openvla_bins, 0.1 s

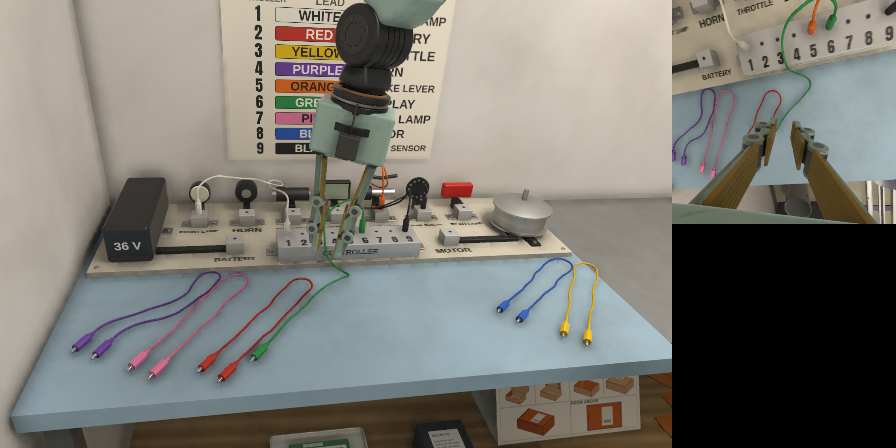R -13 28 844, -20 88 43, 97 24 -4, 27. Base. Camera 1414, 6 -87 -49

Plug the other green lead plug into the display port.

121 133 118 115 130 133 38 128 128 128
